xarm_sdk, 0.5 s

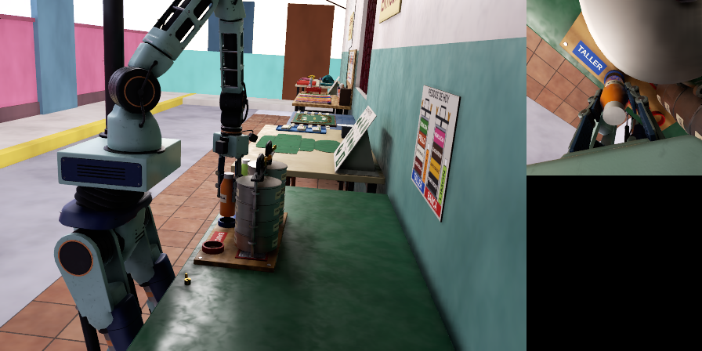R 220 265 119, -1 0 -100, 87 -50 -1, 47. Base. Camera 496 -1150 548, -12 96 -25, 99 13 5
arm.set_servo_cartesian([220.3, 264.9, 118.9, -179.6, 0.3, 60.2])
arm.set_gripper_position(288)
base.move(0.0, 0.0, 0.0)

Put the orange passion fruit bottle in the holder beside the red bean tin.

arm.set_servo_cartesian([221.1, 266.2, 112.2, -179.6, 0.1, 60.2])
arm.set_gripper_position(230)
base.move(-0.1, 0.0, 0.0)
